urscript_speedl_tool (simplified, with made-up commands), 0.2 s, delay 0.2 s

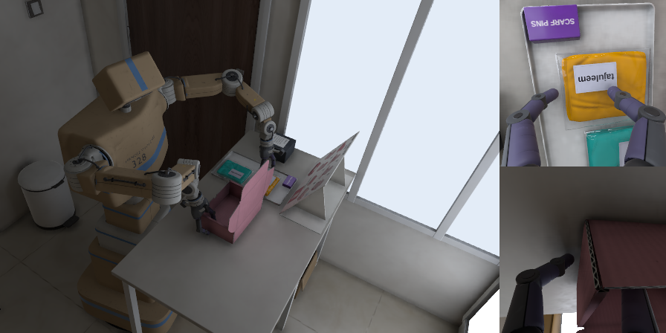R -34 1278 1041, 37 92 -10, 45 -8 89, 25, tips 0 -20 145, 0 21 146. L 211 1260 1375, 16 96 -23, -52 -12 -85, 69, tips 0 43 146, 0 -42 147. Base. Camera 1297, 7 66 74, 100 -10 0

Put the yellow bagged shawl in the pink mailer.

right: speedl(in_tool([0.001, -0.001, -0.001, 0.00, 0.00, 0.00]), a=5)
right: rq_move(203)
right: set_thumb([0.000, -0.001, 0.005])
right: set_index([0.000, 0.000, 0.000])
left: speedl(in_tool([-0.004, 0.001, 0.013, 0.00, 0.00, 0.00]), a=5)
left: rq_move(116)
left: set_thumb([0.000, 0.000, 0.000])
left: set_index([0.000, 0.000, 0.000])
set_base([0.000, 0.000, 0.00])
